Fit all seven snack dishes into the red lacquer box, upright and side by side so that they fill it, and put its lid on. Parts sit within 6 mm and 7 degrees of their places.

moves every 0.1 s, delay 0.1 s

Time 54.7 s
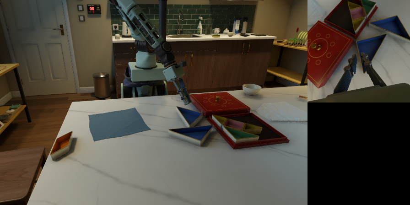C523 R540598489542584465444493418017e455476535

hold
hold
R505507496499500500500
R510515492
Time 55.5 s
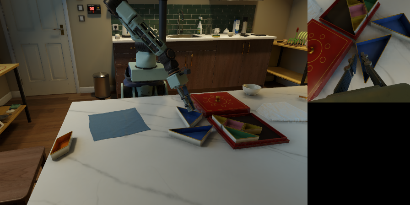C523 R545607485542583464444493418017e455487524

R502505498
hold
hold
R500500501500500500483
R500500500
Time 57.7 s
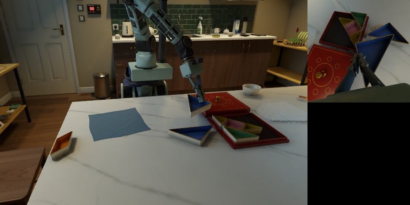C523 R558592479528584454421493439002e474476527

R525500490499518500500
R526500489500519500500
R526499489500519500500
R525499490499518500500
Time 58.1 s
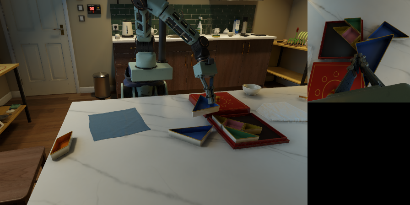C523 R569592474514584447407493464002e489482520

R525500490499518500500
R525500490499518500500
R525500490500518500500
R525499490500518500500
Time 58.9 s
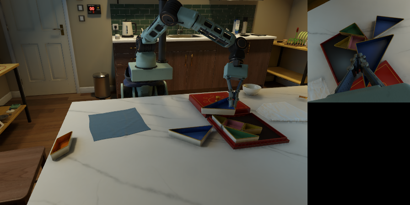C523 R591592465484584448402493518002e523499516

R526502489499518500500
R525505489499518500500
R522507491499517500500
R515508493498513500500
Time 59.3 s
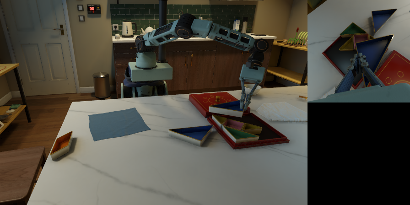C523 R602594461470584455411492545002e542516520

R507507496498508500500
R502503497499504500500
R500500499
hold
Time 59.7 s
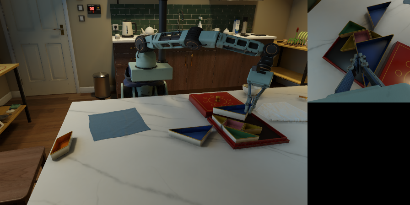C523 R606597459464584459418492557002e553529527

hold
hold
hold
R502501502
R504504503500500501500
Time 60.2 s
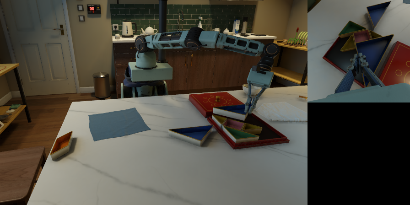C523 R606597459464584459418492557002e553529527

R503508503
R501510501
R500511500
R500511500
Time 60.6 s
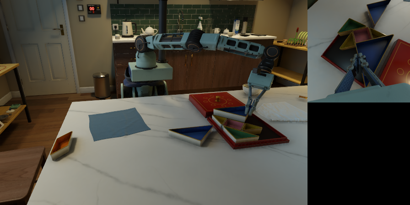C523 R607600460463584459418492557002e555532528

R500512500
R500510500
R500508501
R500505500
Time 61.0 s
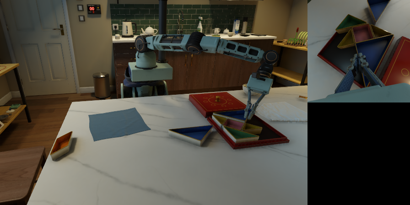C523 R607605460463584459418492557002e555535528

hold
hold
hold
R499500500500500500511
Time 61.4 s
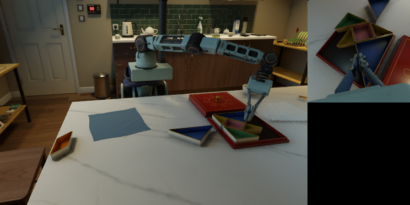C523 R607606460463584459418492557002e556536529

hold
hold
hold
hold
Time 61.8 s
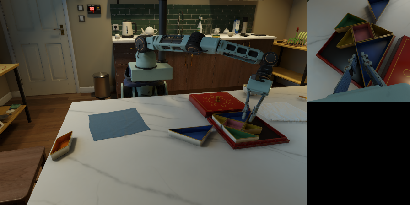C523 R607606460463584459418492557017e555535528

hold
R503493505
R506483509
R508471515
R505464517
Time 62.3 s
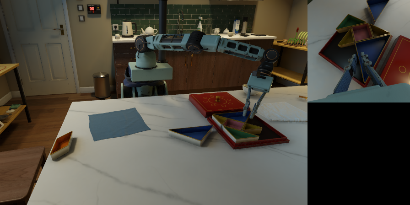C523 R608602462463583459418492557017e556533529

R488467511
R470473503500500500500
R454485493500500501500
R448494488500500501500
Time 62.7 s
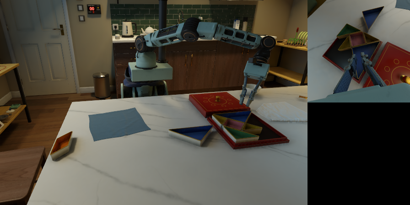C523 R601589466464583458418493556017e548517525

R444500485e450471477
R444500485500501500500e452475482
R445500485e455478487
R444500485500500501500e456479491
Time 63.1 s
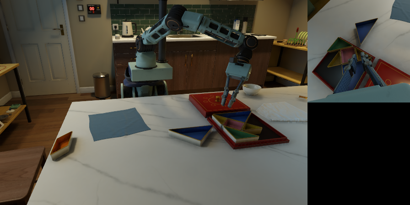C523 R578588460463582457418493556017e527504516

R444500485
R445500485
R445499485499501501500
R445499485
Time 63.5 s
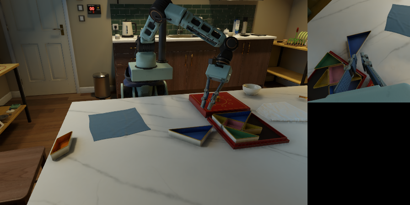C523 R553588454463582456418493556017e508494513

R446500485e462487503
R446500485e463489504
R447500485499500501500e465489506
R445499485
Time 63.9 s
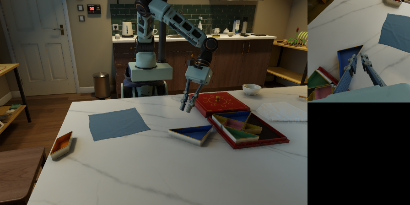C523 R530588448462581455418493557017e492488515

R445500485
R445500485
R446500485499500500500
R444499484e470495509
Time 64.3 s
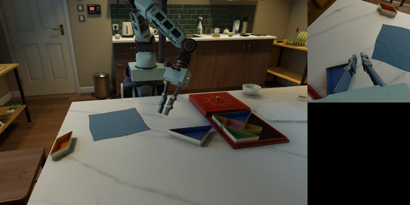C523 R506588441461580455418493557017e479484519

R445499485499500501500e471498509
R446500485499500501500e474499509
R446500485e475499509
R444499485499500501500e476500509
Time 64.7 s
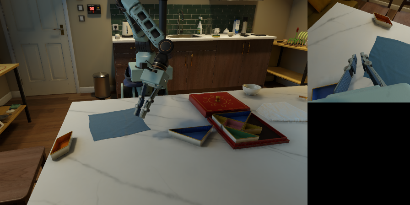C523 R482588435461580454418493557017e466482523

R446500485e477502508
R446500485499500500500e477504507
R444500485498500500500e477505507
R446500485e478507506
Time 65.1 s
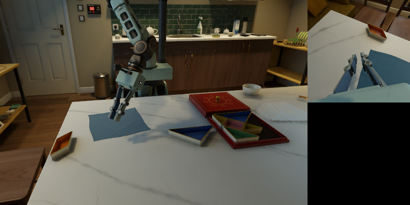C523 R458588429461579453418493557017e456483527

R446501484499500501500e478510503
R445503483499500501500
R448509481
R455517479
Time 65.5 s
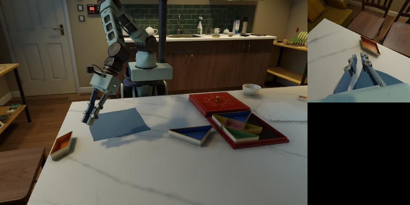C523 R434589422460578452418493557017e446488528

R466521480499500501500
R478520483
R492512490
R498505496
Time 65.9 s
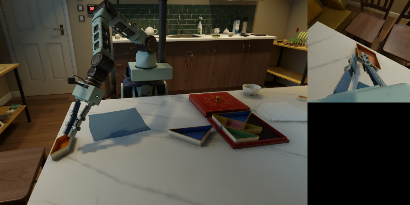C523 R421597415460578452418493557017e441498524

hold
R501499500499500500500
hold
R500500500
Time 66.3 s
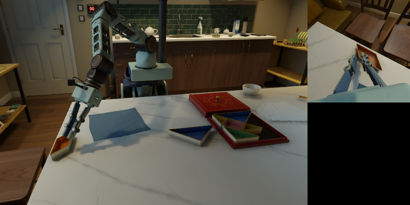C523 R421598414460577451418493557017e441499523

hold
R498506496
R495514491
R491520487
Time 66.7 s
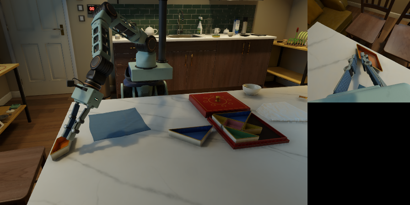C523 R420599413460577451418493557017e440500522

R489523486
R491518489
R494512492
R498505496
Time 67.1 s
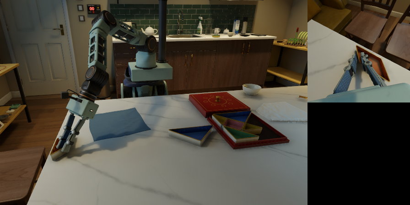C523 R416608408460578451418493557017e440509518

hold
hold
hold
hold
R500500500500500500483
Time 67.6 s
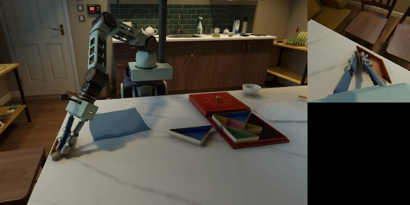C523 R416609407460577451418493557017e440511517

hold
hold
hold
hold
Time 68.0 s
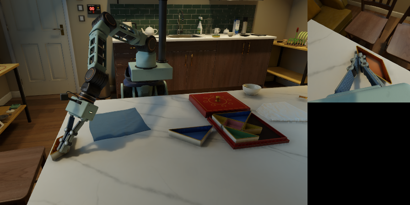C523 R416609407460577451418493557002e440511517

R500500500
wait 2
R500490500
R500480500
R500471500
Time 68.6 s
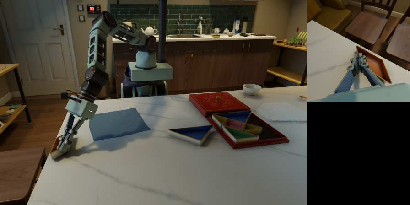C523 R416606407460577451418493557002e440510517

R503467500500498500500
R513461502500494500500e497479513
R525461504500491500500
R539474505500489500500
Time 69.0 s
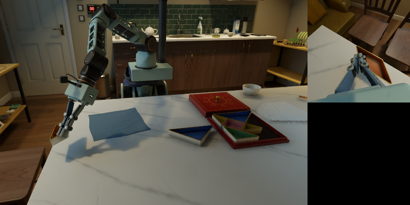C523 R420591408463577448415494552002e439502522

R551489506501488500500
R556498507501488500500
R557499508500488500500
R555500508500488500500e510490501
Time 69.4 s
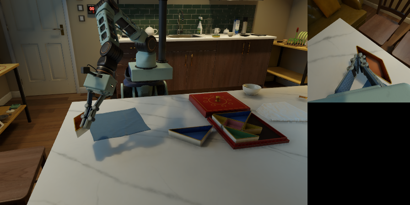C523 R442586410472577443407493536002e443493526

R556500508500488500500e510493500
R556500508501488500500
R557500508501488500500
R556500508500488499500
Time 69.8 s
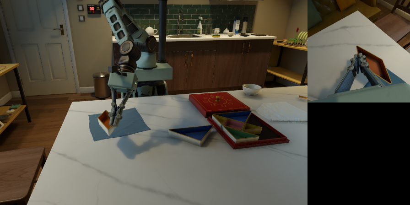C523 R466586413482577439402492519002e448489526

R555500508500488499500
R557499508500488500500e512498494
R556499508500488500500e512501493
R557501508500488500500e513501492
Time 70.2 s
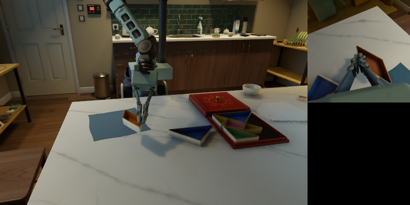C523 R490586417494577437400493501002e454487524

R556500508500488500500e515502492
R556500508500488500500e516503491
R556500508500488500500e516504491
R555499508500488500500e516505490
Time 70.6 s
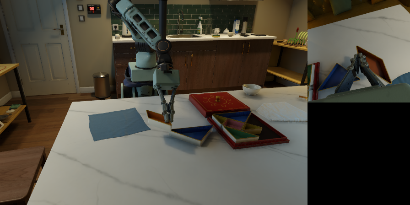C523 R515586420505577437402493483002e460488521

R555500508501488499500
R556500508500488499500
R556500508500488500500
R556500509500488500500
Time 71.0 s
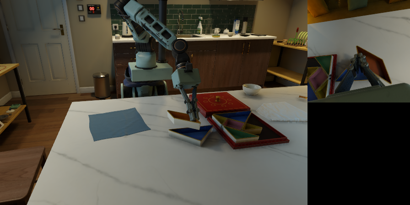C523 R539586423516577439406493466002e468490516

R556499508500488500500e520512488
R556499508500488500500e521514488
R557500508499488500500e523515488
R556500509499488499500
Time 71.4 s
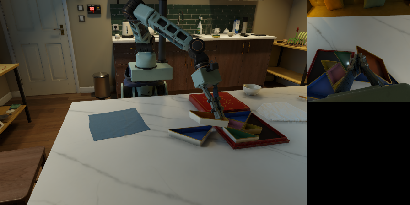C523 R563586426526578443414493450002e478495511

R555499508500488499500
R555499508500488500500
R556500509499488500500
R556500509499488499500
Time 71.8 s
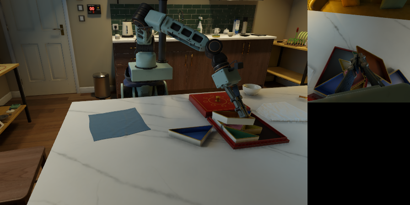C523 R587586429536578449424493436002e489502506

R556501508500488499500
R552509507500488500500
R548517507499489500500
R531522504499491499500
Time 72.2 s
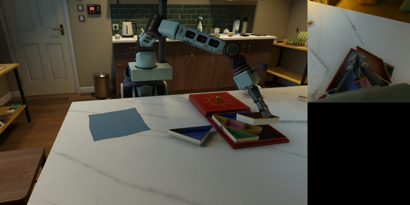C523 R611589432545578456437493423002e503513503

R515522502499493499500
R504514500
hold
hold
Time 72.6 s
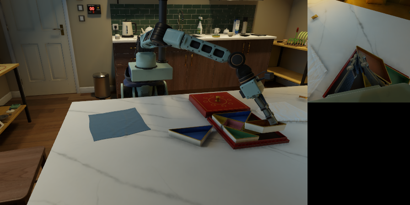C523 R618596433549577459443493418002e509522502

hold
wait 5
R500501499
R501504499500499501500
R501508499
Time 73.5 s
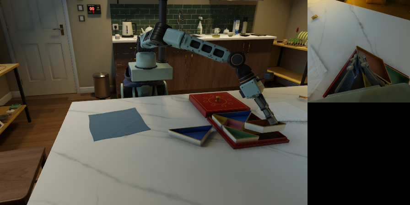C523 R618596433549577459443493418002e509522502

R501512500
R500514500
R500513500
R499513500
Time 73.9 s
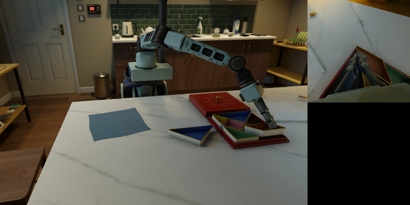C523 R618601433548578460444492418002e510524502

R499513500
R500510500
R500506500
hold
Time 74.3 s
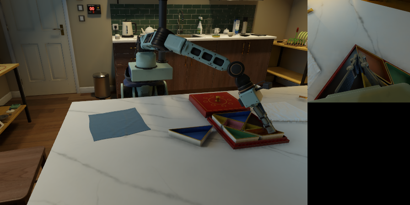C523 R618606433548578460444492418002e511527501

hold
hold
R500501500500501500511
hold
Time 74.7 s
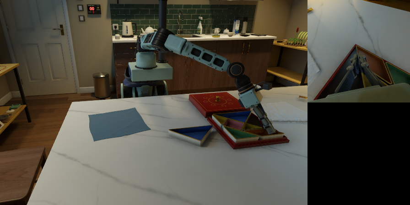C523 R618607433548578460444492418002e511527501

R500500500
hold
hold
hold
R496493503
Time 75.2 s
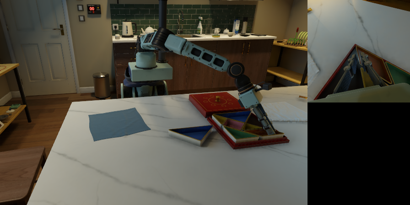C523 R618607433548578459443492418017e511527501

R490486506500499500500
R482477510500496500500
R475473512501494500500
R464473512501491501500e452485497
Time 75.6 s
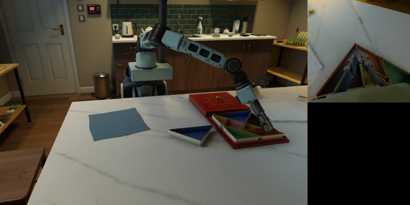C523 R614602435549577460445492417017e505521501

R456479510501488501500e444494497
R449488505501486501500
R447496502501486501500
R446500500501486501500
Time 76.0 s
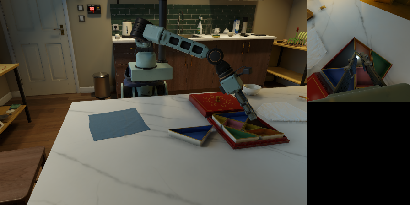C523 R596593439553578468459491409017e483517501

R445500499501486501500
R447500500501487501500
R445501500501487501500
R445501500501486501500
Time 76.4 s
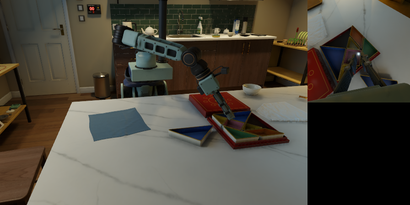C523 R573593440557580480477491403017e461524503

R446501499501486501500
R445501499501487501500
R446501500501487501500
R447503500501487501500
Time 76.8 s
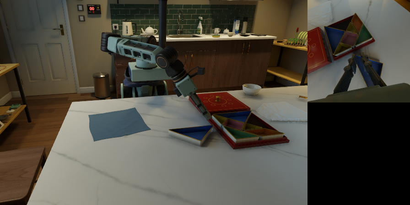C523 R549593440559581492497492400017e446531507

R450506500500487501500
R467513502500490501500
R485517502500493501500
R496513501501496501500
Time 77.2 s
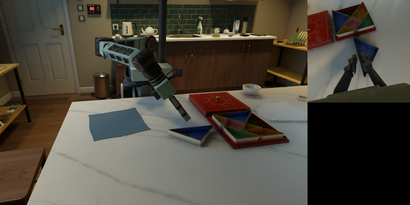C523 R529595441558581502514492401017e439537511

R499504501
hold
hold
R506506500
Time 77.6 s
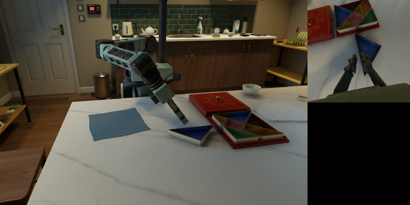C523 R528598441558582505518493402017e439539511

R511513500
R514518501
R512518501
R510514501499499500500
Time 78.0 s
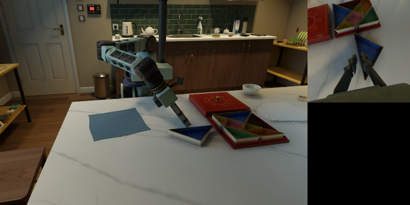C523 R532603441558582505518493402017e442541509

R507510500
hold
R501501500
R500500500500501500483
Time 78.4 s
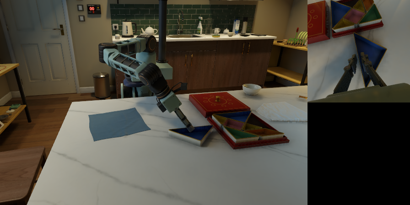C523 R535608441557582505519493402017e443543508

R500500500
hold
hold
hold
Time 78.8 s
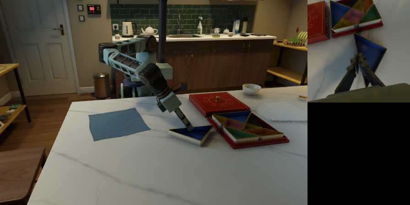C523 R535608441558582504518493402002e443543508

hold
hold
hold
R500491500
R500481500
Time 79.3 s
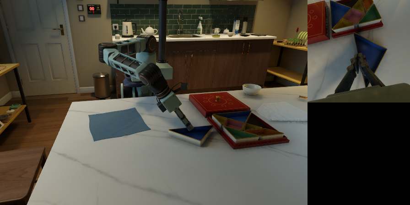C523 R535607441557582504518493402002e443543508

R501472500
R504469501500501500500
R511470502500507500500
R520473503500513500500
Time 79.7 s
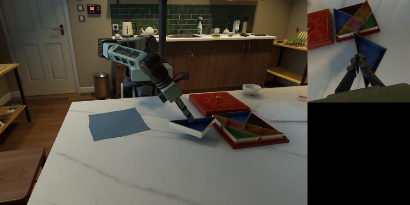C523 R536596442557582503516493402002e443537508

R528482505500517499500
R534491506500518499500
R537497506500518499500e512478498
R538498506500518500500e519475496
